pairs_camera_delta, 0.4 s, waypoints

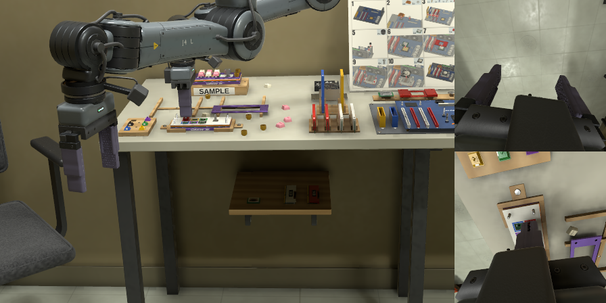R -106 -103 1940, 5 94 35, 10 -35 93, 3. L -215 33 1223, 5 94 35, 37 -34 87, 94. Base. Camera 616, -5 -94 -35

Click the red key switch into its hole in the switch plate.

R: position x=+1 y=+0 z=+3 rotation rx=+0.0 ry=+0.0 rz=+0.1 grip=-3 | L: position x=+0 y=+0 z=+0 | base forward=+0 left=+0 turn_left=+0.0
